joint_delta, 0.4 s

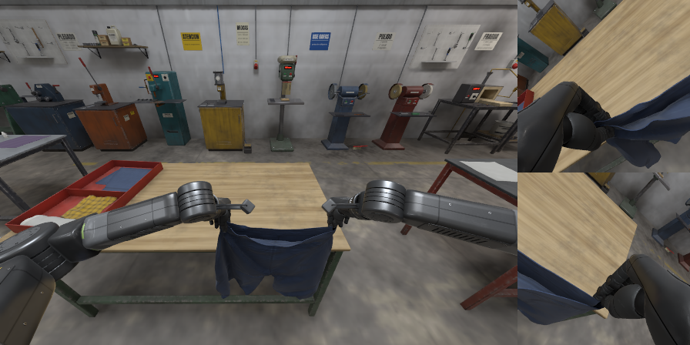R joints 97 63 -99 123 57 -66 65, 452 -238 1033, 0 0 -100, 100 5 0, 0, tips 10 50 122, 21 45 124, 1 55 128, -13 47 122, -28 49 109. L joints 73 38 -72 120 46 -92 71, 452 101 1032, -1 0 -100, -100 5 1, 0, tips 16 -39 125, 22 -51 126, 3 -48 125, -12 -47 122, -27 -49 109. Torso joints 357. Base. Camera 85 -2 1470, 84 -1 -54, -1 -100 0

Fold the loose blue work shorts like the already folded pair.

R430509591510487468483500t511534478i497480489m504481490r500501500l500500500 L467491546511478470481500t506456474i496527486m502512493r500499500l500500500 T459
